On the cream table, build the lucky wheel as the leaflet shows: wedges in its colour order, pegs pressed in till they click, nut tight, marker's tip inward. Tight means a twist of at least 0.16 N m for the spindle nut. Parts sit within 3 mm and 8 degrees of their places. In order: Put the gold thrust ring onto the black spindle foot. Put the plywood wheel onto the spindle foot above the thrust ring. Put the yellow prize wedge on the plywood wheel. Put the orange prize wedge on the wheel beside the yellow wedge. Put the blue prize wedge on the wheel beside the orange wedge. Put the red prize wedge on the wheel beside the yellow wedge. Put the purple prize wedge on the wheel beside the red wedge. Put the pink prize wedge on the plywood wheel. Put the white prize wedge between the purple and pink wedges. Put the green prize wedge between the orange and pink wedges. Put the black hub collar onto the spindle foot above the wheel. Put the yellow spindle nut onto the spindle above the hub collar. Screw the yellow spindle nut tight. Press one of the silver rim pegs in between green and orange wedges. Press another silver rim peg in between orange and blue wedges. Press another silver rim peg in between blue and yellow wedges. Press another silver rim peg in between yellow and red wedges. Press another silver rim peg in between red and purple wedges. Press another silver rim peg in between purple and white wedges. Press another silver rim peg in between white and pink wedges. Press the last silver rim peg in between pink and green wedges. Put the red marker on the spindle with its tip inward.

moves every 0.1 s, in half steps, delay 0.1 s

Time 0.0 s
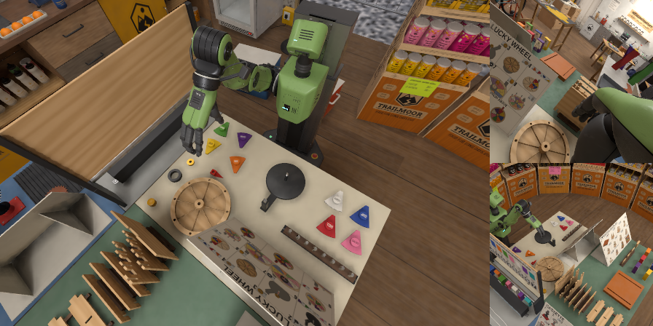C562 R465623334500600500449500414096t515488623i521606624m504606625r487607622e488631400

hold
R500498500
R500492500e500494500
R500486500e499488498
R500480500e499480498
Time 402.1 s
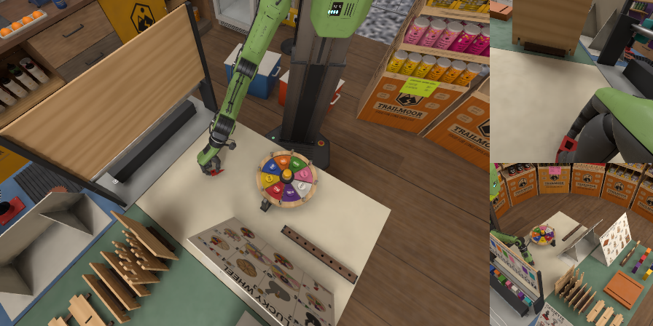C562 R450708347510597477408500461008t515529624i515562626m507544568r490541561e488657440

R500500500i503482493m500500497r500501497
R500486500m500500497r500501498
R506470496500500502500t501516495i502485495r500501498
R529458479500492502500t501510497i501490497m500501498
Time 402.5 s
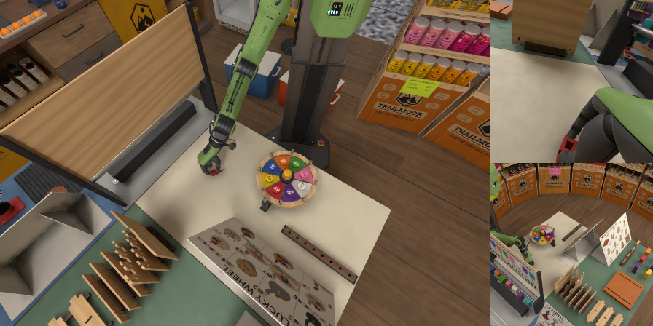C562 R450707347510597477408500461007t515530624i515561625m507544564r490543557e488657440

R554456462498484500500t501509498i501492498
R570458449498478500500
R578462445498474500500
R580462443498474500500
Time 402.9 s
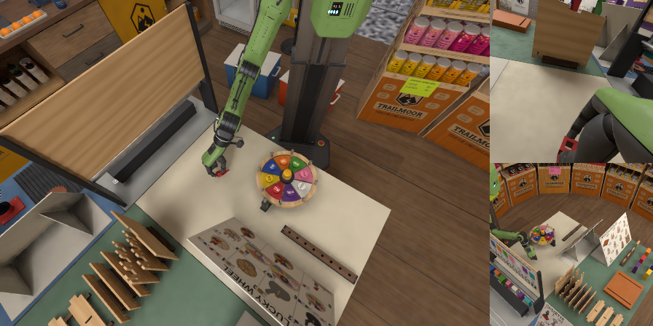C562 R460698340512597477412499452009t515530624i515562626m507545563r490543556e492658436

R580464443500474500500
R582464443500474500500
R582464443498474500500
R580464443498474500500
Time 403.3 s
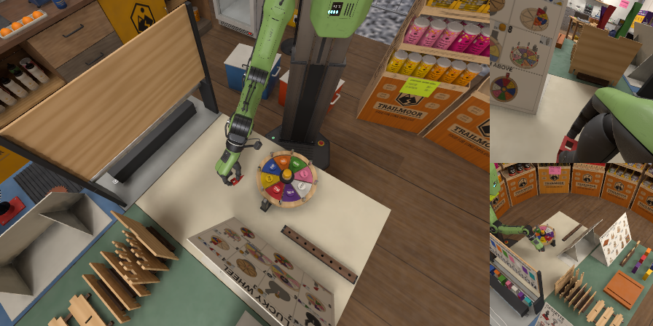C562 R477690328516597480424499435009t515530624i515562626m507545563r490543556e501658426

R578464445498474500500
R570470451498478498500
R558478460500482498500
R543488472500488500500
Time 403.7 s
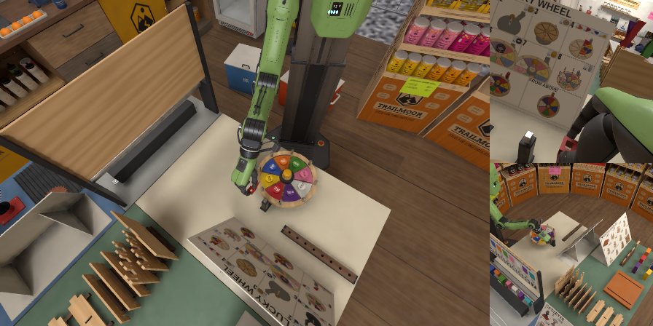C562 R493683316520596482437498422009t515530624i515562626m507545563r490543556e510656415

R527496483500492500500
R514500491
hold
R502500500498500500500
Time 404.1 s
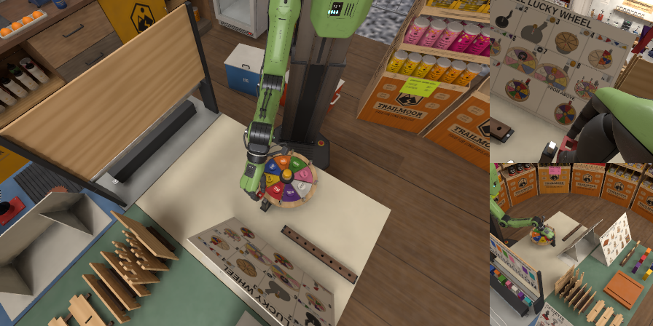C562 R499681312521596483443499418009t515530624i515562626m507545563r490543556e514654411

hold
R500500500500500500500
R502500498
R508502494500502496500
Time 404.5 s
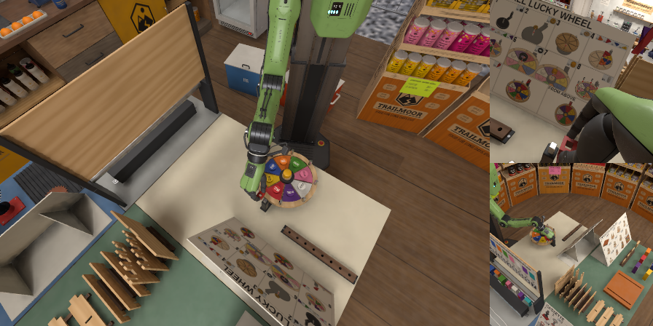C562 R499681311521596483443498418009t515530624i515562626m507545563r490543556e514654411

R514506489500506492500
R515508485500506490500
R513508485498506492500
R508510492
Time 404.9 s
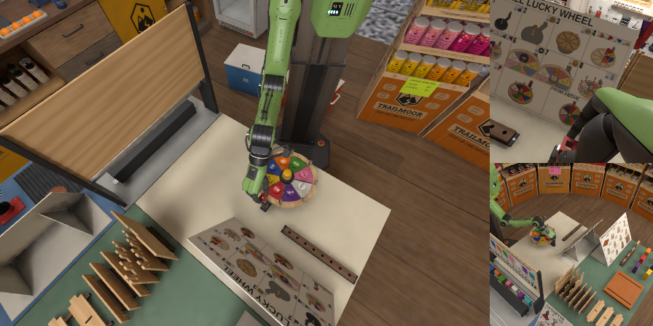C562 R502682309525595482440501420009t515530624i515562626m507545563r490543556e515654409

R504512496t502509498
Rt502510497i501491497
R500504500500500500500t502509498
Ri501492498
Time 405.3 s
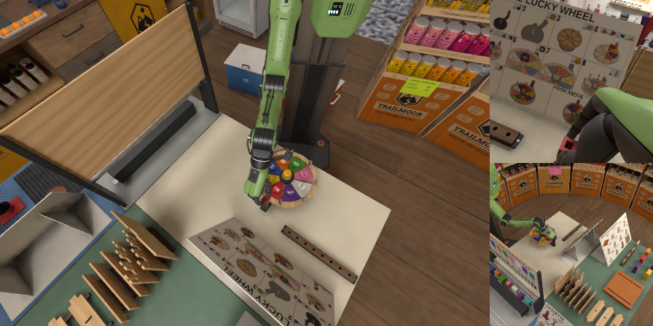C562 R503684308527594481439501421009t516530624i515562626m507545563r490543556e516654409

hold
R500500500
R500506498
R500512498500498502500
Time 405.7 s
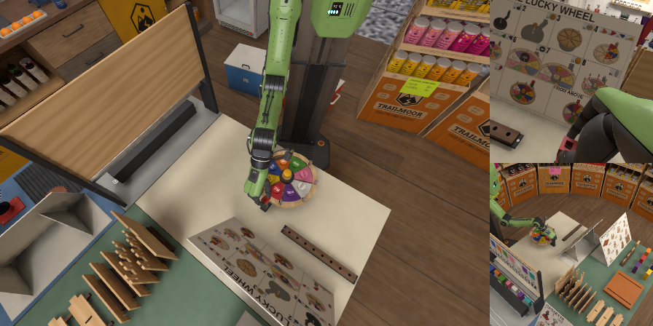C562 R503684308527594481439501421009t516530624i515562626m507545563r490543556e516654409

R500514498500496504500
R500514500t501511497i502491497
Rt500510498i501492498
Rt500511497i501491497
